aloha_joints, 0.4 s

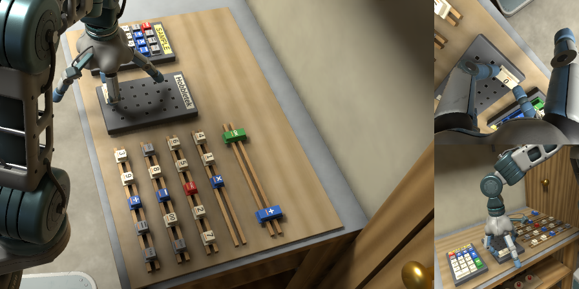R joints -12 -60 13 110 0 56 -31, 331 372 58, 0 0 -100, -23 97 0, 41, tips 0 -30 157, 107 0 151, 0 30 158, -107 0 151. Torso joints 529. Camera 406 -337 865, 14 56 -82, 99 -10 10
[-0.210, -1.050, 0.235, 1.922, 0.003, 0.984, -0.548, 0.26, 0.000, -0.030, 0.157, 0.107, 0.000, 0.151, 0.000, 0.030, 0.158, -0.107, 0.000, 0.151, 0.529]

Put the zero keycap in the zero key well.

[-0.210, -1.050, 0.235, 1.921, 0.003, 0.984, -0.548, 0.36, 0.000, -0.039, 0.158, 0.117, 0.000, 0.144, 0.000, 0.037, 0.158, -0.117, 0.000, 0.144, 0.529]
